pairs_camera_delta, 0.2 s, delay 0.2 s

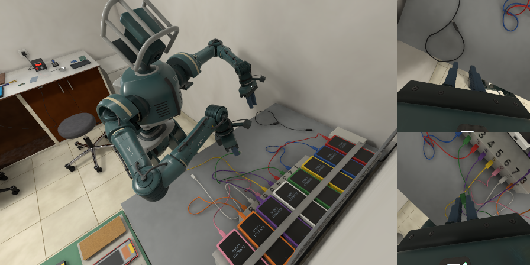R 148 74 797, 43 64 63, 10 66 -74, 11. L 297 -153 1095, 37 81 45, -62 58 -54, 27. Base. Camera 766, -10 -74 -66

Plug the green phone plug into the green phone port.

R: position x=+73 y=-2 z=-19 rotation rx=+2.8 ry=+23.4 rz=+20.5 grip=-11 | L: position x=+0 y=+0 z=+0 | base forward=+0 left=+0 turn_left=+0.0
